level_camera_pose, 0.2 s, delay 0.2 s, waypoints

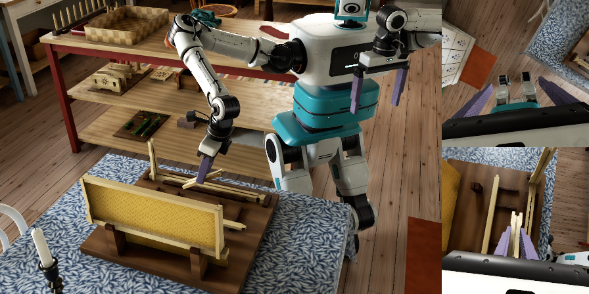R -77 799 1045, -29 95 11, 36 1 93, 24. L 437 625 1143, 0 100 0, -95 0 -31, 128. Base. Camera 909, -2 55 83, 100 3 0
R481700511471595511536501593024 L609656536500600500405500469128 B500500500

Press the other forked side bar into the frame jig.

R494697509493600502536501593001
